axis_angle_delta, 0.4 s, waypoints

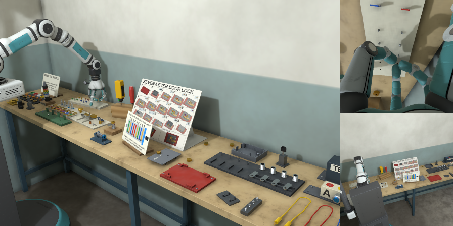R 690 -98 34, 0 0 -100, 63 -77 0, 8, tips 0 -12 133, 112 -37 129, 8 10 133, -7 10 132, -113 -36 129. Base. Camera -876 -1740 750, 77 53 -35, 55 -83 -5

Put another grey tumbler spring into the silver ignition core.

position: 0.5 0.2 -2.1; gripper: 0.8; thumb: 0.0 0.0 0.0; index: 0.0 0.0 0.0; middle: 0.0 -0.1 0.0; ring: 0.0 0.0 0.0; little: -0.1 0.0 0.0
